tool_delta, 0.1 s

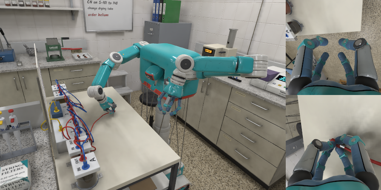R -171 625 1037, 38 82 43, -91 41 4, 3, tips 0 -2 119, 14 0 121, 0 15 121, -7 0 121. L 118 405 682, -26 95 -15, 43 26 86, 34, tips 0 24 123, 24 0 123, 0 -24 123, -24 0 123. Base. Camera 649, 2 44 90, 100 -4 0

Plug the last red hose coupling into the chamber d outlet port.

R486495487498501498497t500516487i471500478m500470477r530500473 L500500500500500500501t500501500i501500500m500499500r500500500 B500500500
